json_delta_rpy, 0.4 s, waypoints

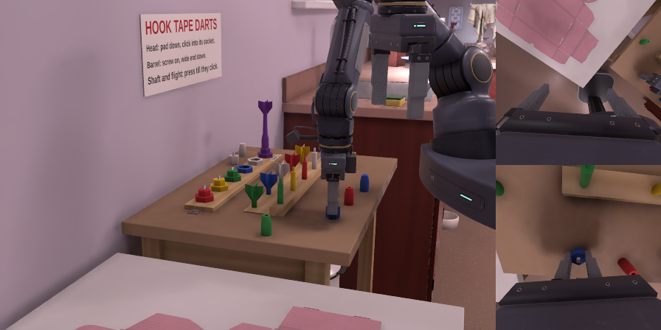R 398 -77 866, 0 0 -100, -36 -93 0, 25. L 431 271 1139, 0 0 -100, 0 -100 0, 110. Camera 781 1034 1266, -17 -95 -26, -98 18 0

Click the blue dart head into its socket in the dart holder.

{"right": {"position": {"x": 1.4, "y": -3.2, "z": 16.5}, "grip": 0.00}, "left": {"position": {"x": 0.3, "y": 0.1, "z": -0.1}}}
